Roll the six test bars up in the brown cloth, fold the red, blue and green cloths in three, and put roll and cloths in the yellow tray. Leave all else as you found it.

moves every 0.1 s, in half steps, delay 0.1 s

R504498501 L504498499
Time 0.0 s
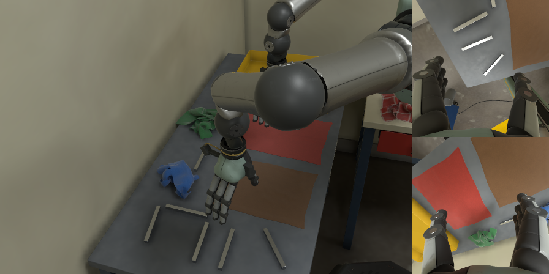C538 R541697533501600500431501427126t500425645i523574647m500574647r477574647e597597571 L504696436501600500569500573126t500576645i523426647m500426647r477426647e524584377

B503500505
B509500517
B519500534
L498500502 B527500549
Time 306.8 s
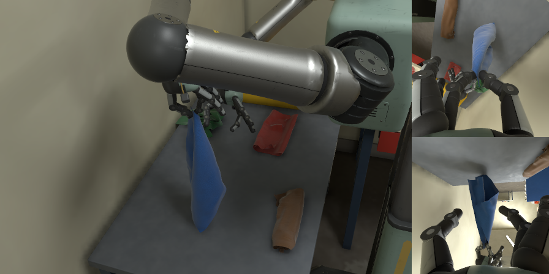C538 R496701522469547417594500465069t500456645i523602629m500543647r477602629e581623603 L478655474514598513402515492000t500505644i523422645m500493648r477422645e478569391

hold
hold
hold
hold
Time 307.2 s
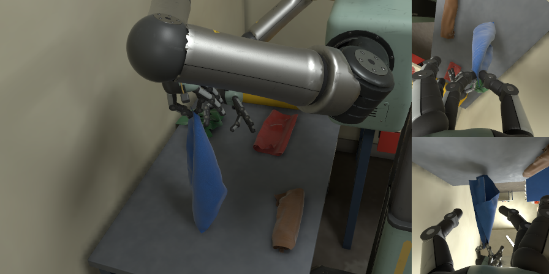C538 R496701522469547417594500465069t500456645i523602629m500543647r477602629e581623603 L478655474514598513402515492000t500505644i523422645m500493648r477422645e478569391

hold
hold
hold
hold
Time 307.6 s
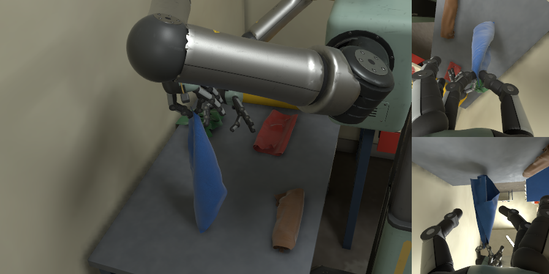C538 R496701522469547417594500465069t500456645i523602629m500543647r477602629e581623603 L478655474514598513402515492000t500505644i523422645m500493648r477422645e478569391

hold
hold
hold
hold
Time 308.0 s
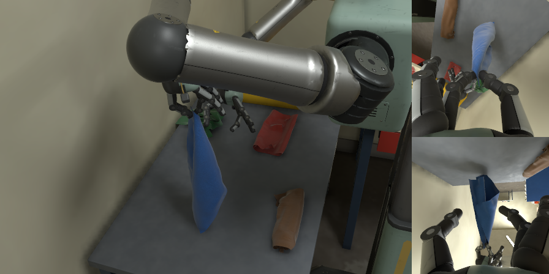C538 R496701522469547417594500465069t500456645i523602629m500543647r477602629e581623603 L478655474514598513402515492000t500505644i523422645m500493648r477422645e478569391

hold
hold
hold
hold
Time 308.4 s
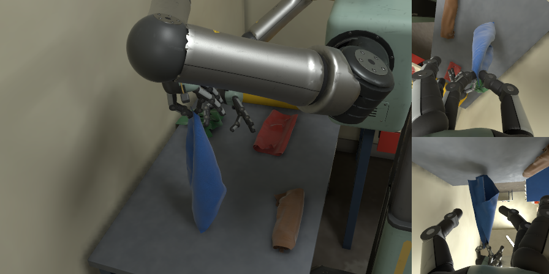C538 R496701522469547417594500465069t500456645i523602629m500543647r477602629e581623603 L478655474514598513402515492000t500505644i523422645m500493648r477422645e478569391

hold
hold
hold
hold
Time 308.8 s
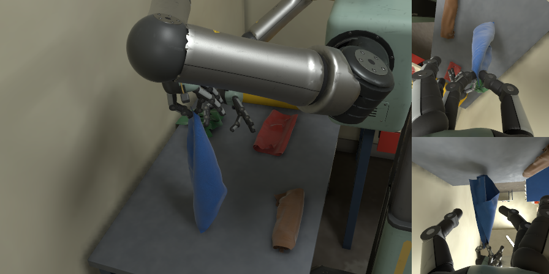C538 R496701522469547417594500465069t500456645i523602629m500543647r477602629e581623603 L478655474514598513402515492000t500505644i523422645m500493648r477422645e478569391

hold
hold
hold
L503494496499502504500
L505490497498506510500
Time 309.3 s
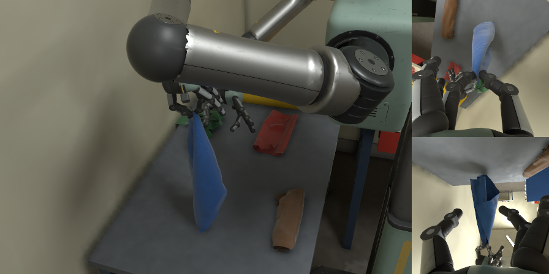C538 R496701522469547417594500465069t500456645i523602629m500543647r477602629e581623603 L478655474513598513401514492000t500505644i523422645m500493648r477422645e478569391

L504486499498508514500
L504482499497510518500
L504482499497512520500e511468516
L506482499497512520500e517458517
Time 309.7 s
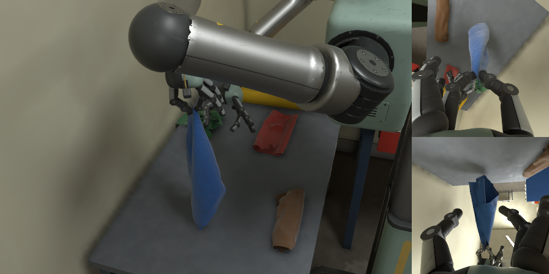C538 R496701522469547417594500465069t500456645i523602629m500543647r477602629e581623603 L478652474502599510400502500000t500505644i523422645m500493648r477422645e480564394

L506480499497512520500e521454518
L505480497497512520500e519460517
L505482497497512520500
L505484497495512519500
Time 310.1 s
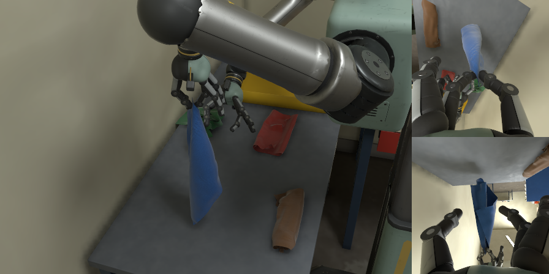C538 R496701522469547417594500465069t500456645i523602629m500543647r477602629e581623603 L479648474488599508401487509000t500505644i523422645m500493648r477422645e484555397

L504486499495510519500
L504490499495510519500e521468530
L504496499492510521500e527458535
L504498499490510521500
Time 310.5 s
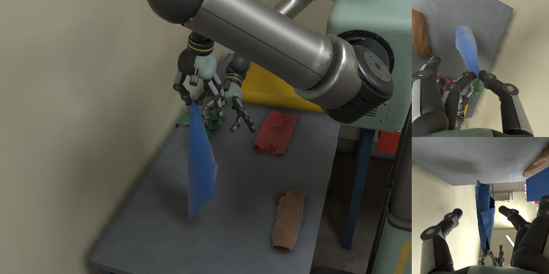C538 R496701522469547417594500465069t500456645i523602629m500543647r477602629e581623603 L479646474474596505405473517000t500505644i523422645m500493648r477422645e489548402

L506500499490508521500
L504500499493508519500
L503500496493510519500e527472543
L503500496491508519500e536462549
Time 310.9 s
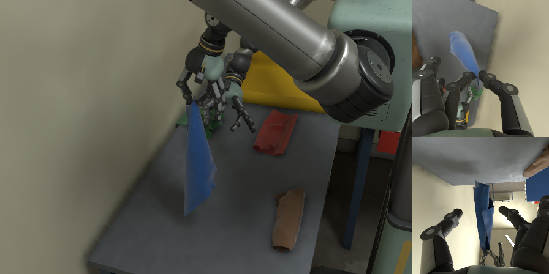C538 R496702522469547417594500465069t500456645i523602629m500543647r477602629e581623603 L479646474460592501411461526000t500505644i523422645m500493648r477422645e493543411

L505510497493506517500
L506520499496506511500
L503528496497504506500
L499530496
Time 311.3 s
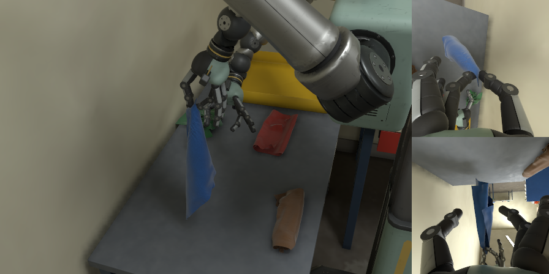C538 R496701522469547417594500465069t500456645i523602629m500543647r477602629e581623603 L480651474452588499417455531000t500505644i523422645m500493648r477422645e495541420

L501528496
L503518496e496508513
L505508497
hold
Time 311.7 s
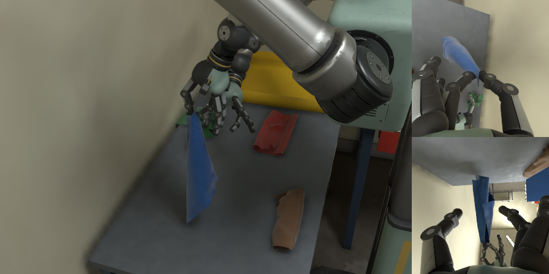C538 R496701522469547417594500465069t500456645i523602629m500543647r477602629e581623603 L480655474452588499416455531000t500505644i523422645m500493648r477422645e494543423

hold
hold
hold
hold
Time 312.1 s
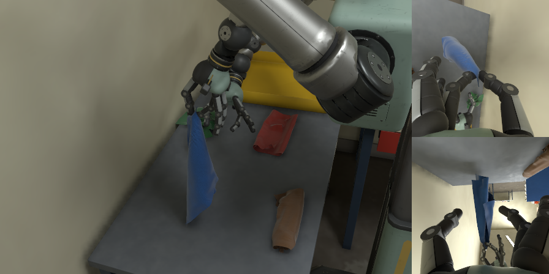C538 R496701522469547417594500465069t500456645i523602629m500543647r477602629e580623603 L480655474452588499416455531000t500505644i523422645m500493648r477422645e494543423

hold
hold
hold
hold
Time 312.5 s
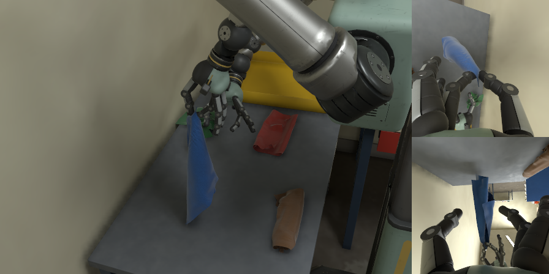C538 R496701522469547417594500465069t500456645i523602629m500543647r477602629e581623603 L480655474452588499416455531000t500505644i523422645m500493648r477422645e494543423

hold
hold
R496494489500492500500t500502500m500499500
R490488478502486500500t500505500m500495500
R481480466502478500500t500508500m500492500
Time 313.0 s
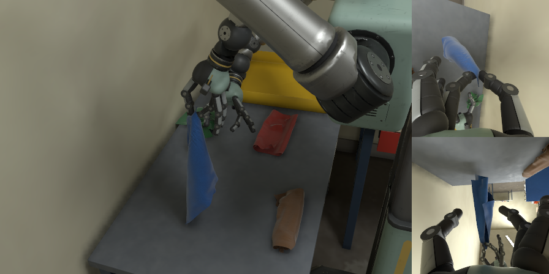C538 R495700520473547416595500470067t500457645i523602629m500542647r477602629e577623602 L480655474452588499416455531000t500505644i523422645m500493648r477422645e494543423

R477476458502474498500t500511500m500489500
R473476453504470499500t500512500m500489500
R473476453504470501500t500512500m500488500
R475474453502470500500t500502500m500496499
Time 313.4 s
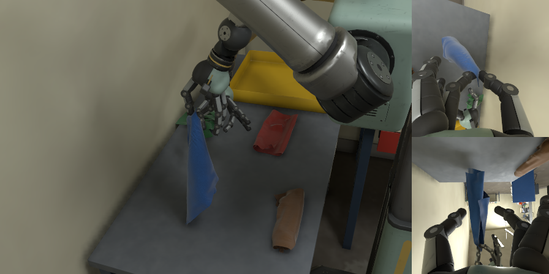C538 R491696512489548413599500488046t500467645i523602629m500531647r477602629e562621597 L480655474452588499416455531000t500505644i523422645m500493648r477422645e494543423

R477478454502472498500t500509498i500497503m500485496r500498501
R484490451502478498500t500502500i500501500m500498500r500500499
R491504446502484500500r500501499
R499516445t500508498i500499501m500491498r500499501
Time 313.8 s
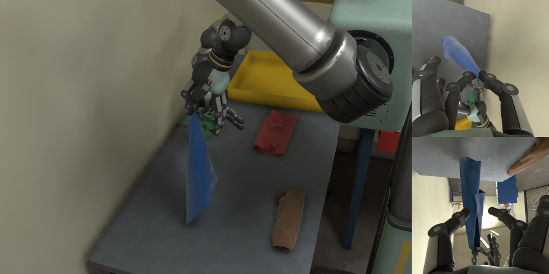C538 R486694502506549413600500506031t500473644i523602630m500522646r477601630e548619589 L480655474452588499416455531000t500505644i523422645m500493648r477422645e494543423

R504522450t500501500i500500499m500500501r500501499
R507522461t500502500i500501499m500497500
R505514470t500499501i500502498m500505501
R503506484i500504496
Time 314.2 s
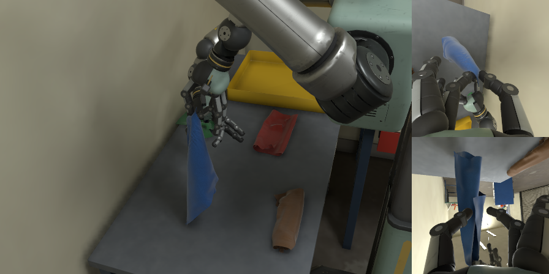C538 R487698492507550413600500508027t500476644i523600632m500520646r477602629e544623586 L480655474452588499416455531000t500505644i523422645m500493648r477422645e494543423

R501502494
hold
R502498498
hold
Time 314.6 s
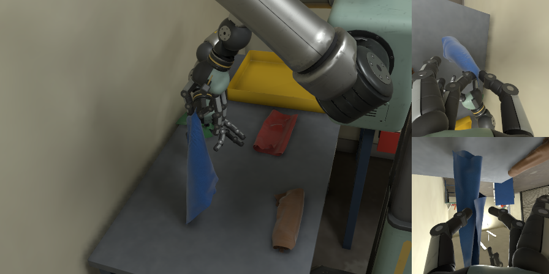C538 R487699492507550413600500508030t500475645i523600631m500523646r477602629e544623585 L480655474452588499416455531000t500505644i523422645m500493648r477422645e494543423

hold
R501500494
R502504490
R503506484
R503508480
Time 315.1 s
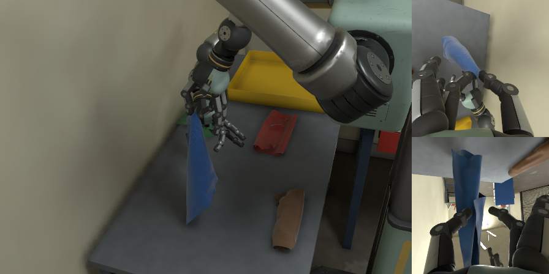C538 R487699490507550413600500508030t500475645i523600631m500523646r477602629e544624585 L480655474452588499416455531000t500505644i523422645m500493648r477422645e494543423

R502510478
R501510480
R502508478
R504508478
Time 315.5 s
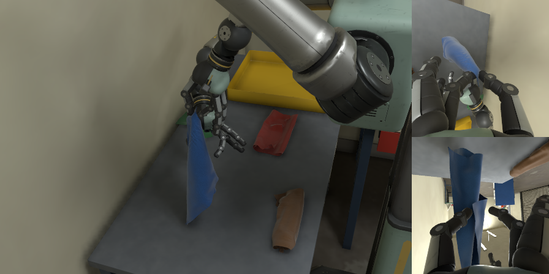C538 R487702486507550413600500508030t500475645i523600631m500523646r477602629e542626582 L480655474452588499416455531000t500505644i523422645m500493648r477422645e494543423

R503508484
R502506488
hold
hold
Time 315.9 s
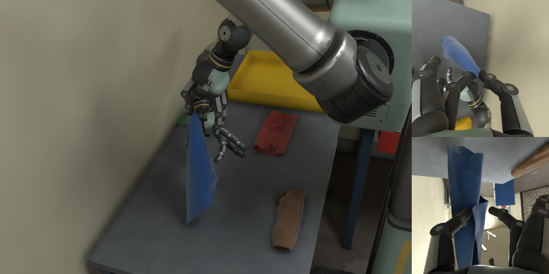C538 R487703483507550413600500508030t500475645i523600631m500523646r477602629e541628581 L480655474452588499416455531000t500505644i523422645m500493648r477422645e494543423

hold
hold
hold
hold
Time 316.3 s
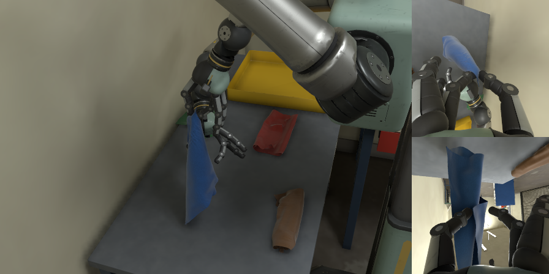C538 R487703483507550413600500508030t500475645i523600631m500523646r477602629e541628581 L480655474452588499416455531000t500505644i523422645m500493648r477422645e494543423

hold
Ri500502498
R500498498t500503500m500497500
R498498498t500505500m500496500
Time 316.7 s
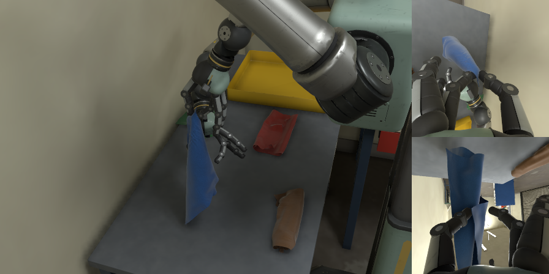C538 R487703483507550413600500508029t500476645i523600632m500523646r477602629e541628581 L480655474452588499416455531000t500505644i523422645m500493648r477422645e494543423

R498498498i500503497
R498498498t500505500m500496500
R496498497t500504500m500496500
Rt500504500m500496500
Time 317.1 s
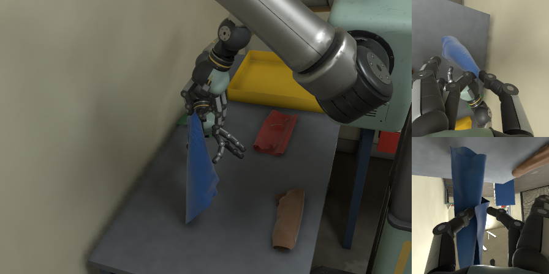C538 R486703483507550413600500508019t500481645i523599632m500518646r477602629e541628581 L480655474452588499416455531000t500505644i523422645m500493648r477422645e494543423

R498498500t500504500m500496500
R498500500t500504500m500496500
R496500497t500504500m500496500
Rt500504500m500496500
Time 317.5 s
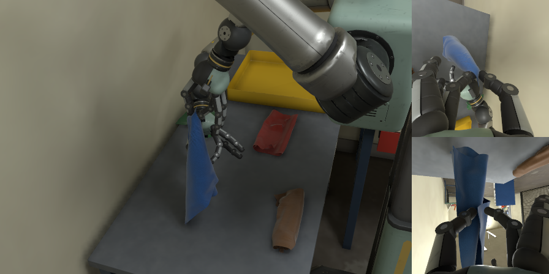C538 R485703483507550413600500508010t500486645i523599632m500513646r477602629e540628580 L480655474452588499416455531000t500505644i523422645m500493648r477422645e494543423

R498498500t500504500m500496500
R498498500t500504500m500496500
R498498498t500504500m500496500
R498498498t500504500m500496500
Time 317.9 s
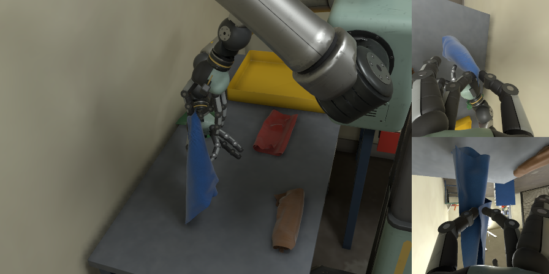C538 R484703483507550413600500508002t500489645i523599632m500509646r477602629e540628580 L480655474452588499416455531000t500505644i523422645m500493648r477422645e494543423

Rt500504500m500496500
Rt500505500m500495500
Rt500505500m500494500
Rt500506499m500493499
Rt500506497m500491496r500500501
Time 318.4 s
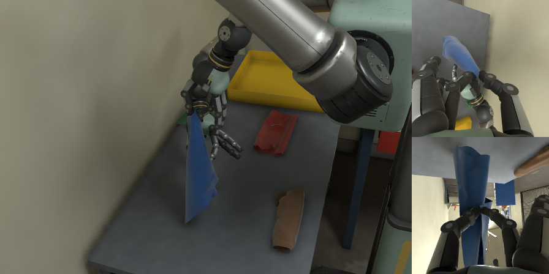C538 R484703483507550413600500508000t500491646i523599632m500508648r477602629e539628579 L480655474452588499416455531000t500505644i523422645m500493648r477422645e494543423

Rt500515493i500501499m500479489r500498502
Rt500521489i500497502m500470482r500494505 Lt500483491m500531481
Rt500520490i500495504m500471484r500494505 L500498498502496498500t500484492m500529483
Rt500518491i500495504m500473485r500494505 L500498498507492497500t500485493m500528484
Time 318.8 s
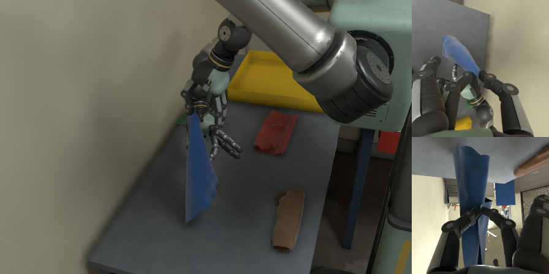C538 R484703483507550413600500508000t500492646i523594637m500507648r477598632e539628579 L479655474453588499416455530000t500505644i523422645m500493648r477422645e494543422

R502496500502500500500t500517491i500497502m500474486r500494505 L500500498511488496500t500486493m500527485
R504496503i500498502m500475486r500493505 L500500498513484494500m500526485
R503496507504502501500t500516492i500498501m500475487r500493505 L500498498517478493500t500487494m500526486
R505494507504502499500i500498501m500476487r500493504 L500496500520474491500m500525486
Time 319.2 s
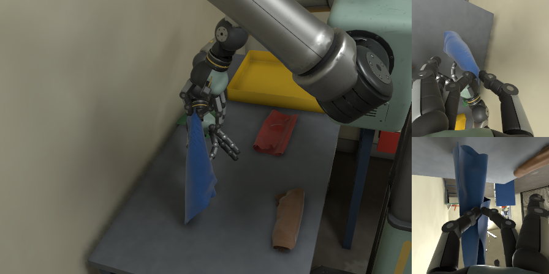C538 R484703484507550414600500508000t500492646i523591639m500507648r477592637e540627580 L479655474456590502412456518000t500505644i523422645m500493648r477422645e492545417

R505492509504502499500r500493504 L498498500520474491500
R506492511504502499500r500493504e499486506 L496498499520474491500
R506492511506502501500r500493504e503484509 L496498499518474489500m500525487
R506492513506502501500r500493503e505486509 L498498500518472489500
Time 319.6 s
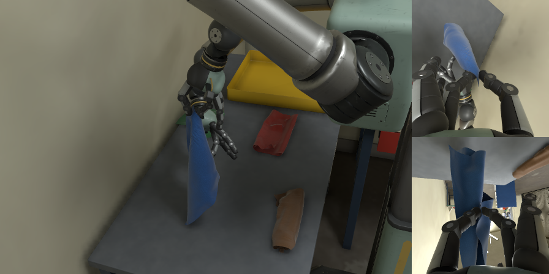C538 R485702486506553416600499506000t500492646i523584643m500507648r477584642e541624582 L478655474461592507408461494000t500505644i523422645m500492648r477422645e489547410

R506492515506504499500m500477488 L498500500518472489500t500488494
R508490515506504499500r500497501 L496498499516472489500
R506490515506504499500 L496498499516472487500
R505490517506502499500 L496498501516472487500e493514470
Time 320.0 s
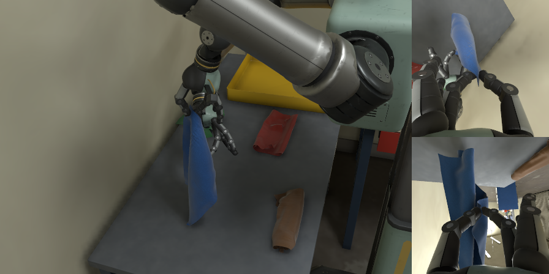C538 R486700490503558418600498503000t500492646i523584643m500507648r477578645e543621585 L477655475469594511409474467000t500505644i523422645m500492649r477422645e487551403

R505490517508502499500 L494500501516472489500
R507488517508504499500 L494498499514472488500
R507488517509504497500t500515493 L496498501515472486500
R505486519509504497500 L494498501515472486500
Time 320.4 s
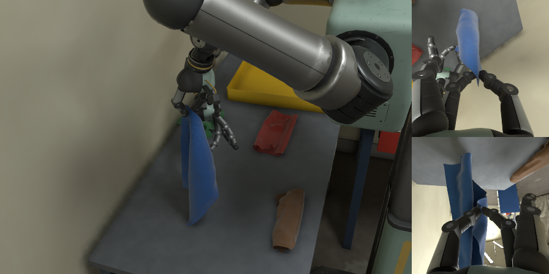C538 R487698494502562421600497501000t500492646i523584643m500507648r477578645e545618588 L476655475474595515415485449000t500505644i523422645m500492649r477422645e485554397

R505486519508504499500 L494500501515472486500
R505484521508504499500 L494500501513470484500
R505482521508506499500 L494498501513470484500
R505484521510506500500 L494498501513472486500
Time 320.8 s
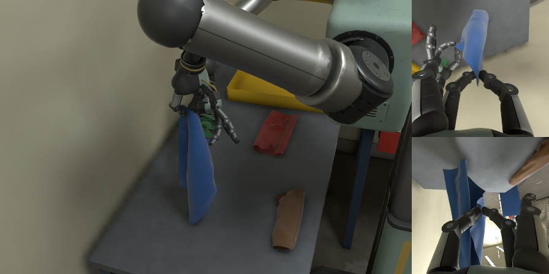C538 R487695498500567426600497497000t500492646i523584643m500507648r477578645e547614590 L474655476481596520428500431000t500505644i523422645m500492649r477422645e484558392

R505484521511504498500 L494498501513472484500e497514481
R503480521511504498500 L494498501511470484500
R503480521511504498500 L492500501511470484500
R502480523510506500500 L494500501511470486500
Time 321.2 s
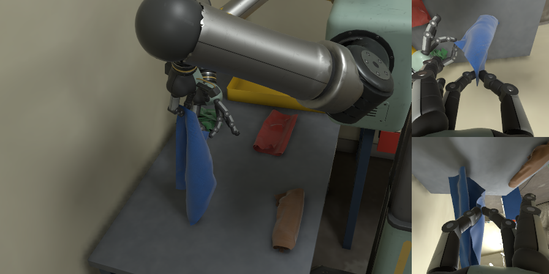C538 R487692503498572431600496493000t500492646i523584643m500507648r477578645e549610592 L472655476488596525446514417000t500505644i523422645m500492649r477422645e483561387

R500478522510506500500 L491500503511470486500
R502476523511506498500 L493498503511470486500
R500476522511506498500 L493498503509470485500
R500476522511506498500 L493500503504470487500
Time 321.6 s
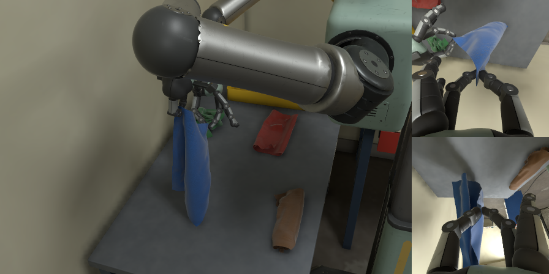C538 R487687509496578438599495488000t500492646i523584643m500507648r477578645e551605594 L470655477493595530471527408000t500505644i523422645m500492649r477422645e482565384

R498474522511504498500 L493500503502470488500
R498472522512506498500 L493500503500468488500
R498472522512506498500 L491498503500468488500e497498516
R496472522512506498500 L491498503498468488500e497498518
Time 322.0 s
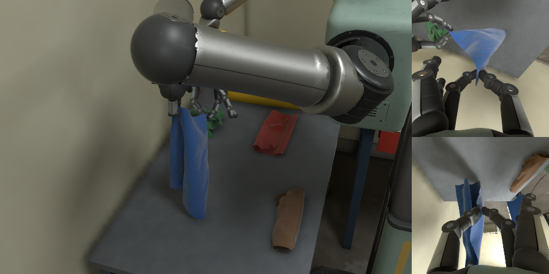C538 R486682515495583445598495483000t500492646i523584643m500507648r477578645e552600594 L468655478495596529496528404000t500505644i523422645m500492649r477422645e481566385

R495470519512506498500e495468495 L491498503498468489500e493502515
R495468517512506498500e493466493 L493500503500468490500e493504515
R495466519512506498500 L491498505500468490500
R493466519512506498500 L491500503500468490500
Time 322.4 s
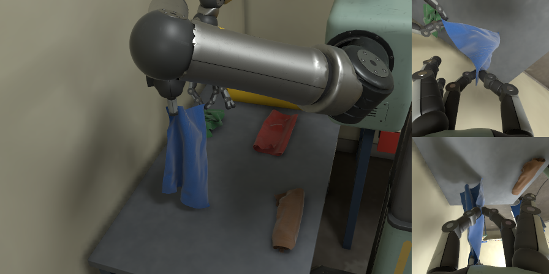C538 R485675519493588453597496478000t500492646i523584643m500507648r477578645e551593593 L466656479496596526521527406000t500505644i523422645m500492649r477422645e480566388

R491464517514506498500 L491500505500468490500
R491464517514506498500 L491500503498468488500
R489464514512506498500 L491498503498468489500
R489462514512508498500 L491498505498468489500
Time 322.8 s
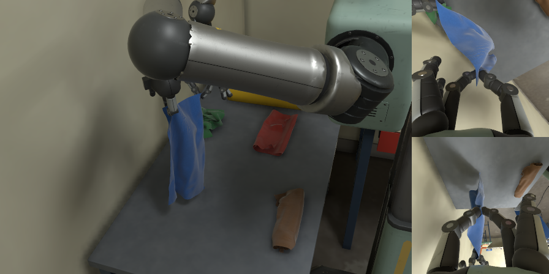C538 R482669523492592461596497474000t500492646i523584643m500507648r477578645e550587591 L463656480498597525543523413000t500505644i523422645m500492649r477422645e479568390

R488460512514508498500 L491500505498468489500
R488460510514506498500 L491500503500470490500
R486462508512506498500 L491500503499472492500
R489466506512506498500 L494498501497476493500
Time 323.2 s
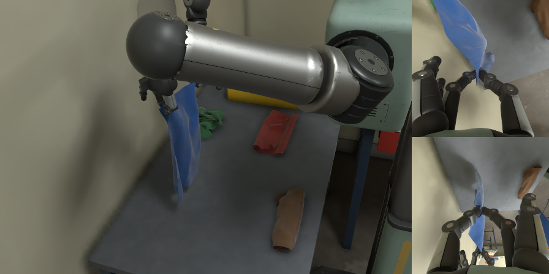C538 R479660526492596472595499468000t500492646i523584643m500507648r477578645e547580587 L461656481500597523565517426000t500505644i523422645m500492649r477422645e478569393

R491474505510504500500 L496498501499486496500
R495482503506502499500 L497498504
R500490502 L500500502500500500500
R502496500502502500500
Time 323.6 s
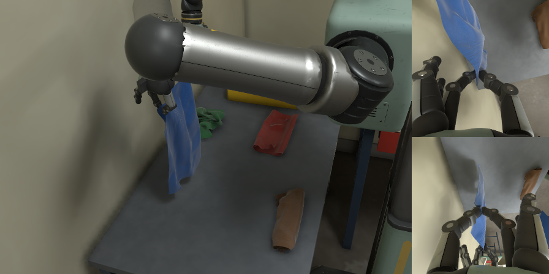C538 R477656527492597477594499466000t500492646i523584643m500507648r477578645e545577585 L460656481501597522570515430000t500505644i523422645m500492649r477422645e477570394

hold
R502498498
hold
hold
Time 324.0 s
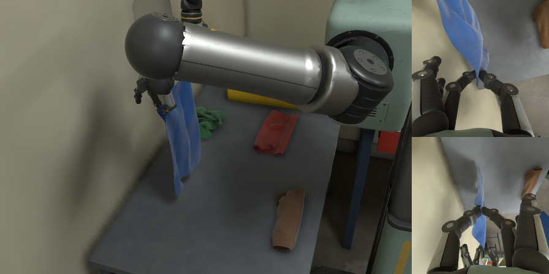C538 R477656527492597478594500465000t500492646i523584643m500507648r477578645e545577584 L460656481501598522570515430000t500505644i523422645m500492649r477422645e477570394

hold
L504498499
hold
hold
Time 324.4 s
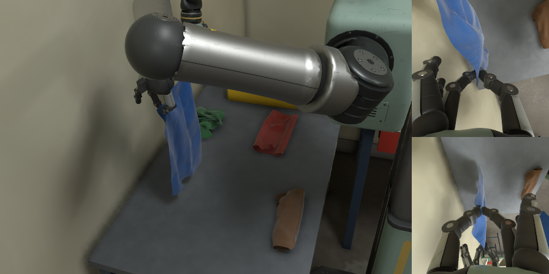C538 R477656527492597478594500465000t500492646i523584643m500507648r477578645e545577584 L460656481501598522570515430000t500505644i523422645m500492649r477422645e477570394

hold
hold
L502498500
hold
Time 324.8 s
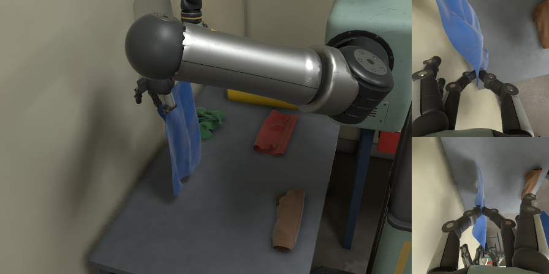C538 R477656527492597478594500465000t500492646i523584643m500507648r477578645e545577584 L460656481501597522570515430000t500505644i523422645m500492649r477422645e477570394

hold
hold
hold
hold
